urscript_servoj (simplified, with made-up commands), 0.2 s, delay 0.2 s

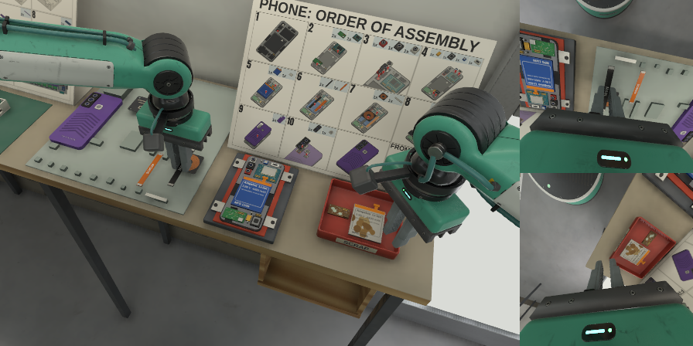R joints 127 82 -112 129 -77 98 -66, 401 -394 110, 0 0 -100, 92 39 0, 13. L joints 109 9 -108 89 109 -76 58, 569 -49 52, 0 0 -100, 29 96 0, 10. Torso joints 528. Camera 97 -178 594, 64 -2 -77, 2 -100 5
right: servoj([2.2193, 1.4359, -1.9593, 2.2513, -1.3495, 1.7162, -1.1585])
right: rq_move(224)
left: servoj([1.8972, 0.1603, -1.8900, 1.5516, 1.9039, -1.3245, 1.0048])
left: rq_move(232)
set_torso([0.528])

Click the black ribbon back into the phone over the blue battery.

right: servoj([2.2195, 1.4349, -1.9591, 2.2515, -1.3487, 1.7160, -1.1576])
left: servoj([1.8914, -0.0160, -1.8573, 1.4527, 1.9288, -1.3287, 1.0865])
left: rq_move(254)
